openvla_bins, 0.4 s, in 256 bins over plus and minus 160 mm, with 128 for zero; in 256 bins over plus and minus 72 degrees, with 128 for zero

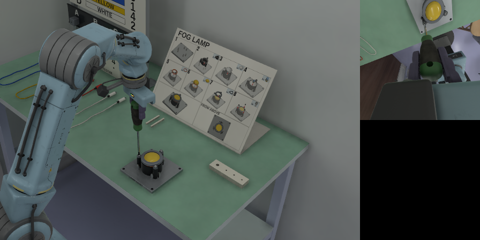R -130 -32 1334, -3 80 60, 61 49 -62, 31. Base. Camera 1807, 5 -80 -60

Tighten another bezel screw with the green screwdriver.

130 128 128 128 134 133 77 128 128 128
